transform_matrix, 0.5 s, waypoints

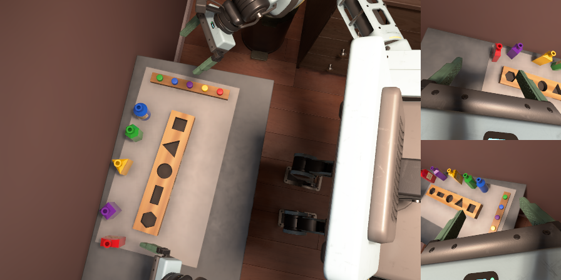R 579 -282 228, 61 40 -68, 48 -87 -9, 110. L 593 290 208, 70 0 -71, -1 -100 0, 110. Base. Camera 453 90 1076, 4 -17 -98, -98 -19 -1
right matrix: 0.630 0.478 0.612 0.579 0.272 -0.874 0.403 -0.282 0.728 -0.088 -0.680 0.228; gripper: 0.110
left matrix: 0.714 -0.009 0.700 0.593 -0.009 -1.000 -0.004 0.290 0.700 -0.004 -0.714 0.208; gripper: 0.110
base: 0.000 0.000 0.000

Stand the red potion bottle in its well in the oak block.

right matrix: 0.637 0.424 0.643 0.595 0.302 -0.905 0.299 -0.295 0.709 0.004 -0.705 0.207
left matrix: 0.714 -0.009 0.700 0.593 -0.009 -1.000 -0.004 0.290 0.700 -0.003 -0.714 0.209
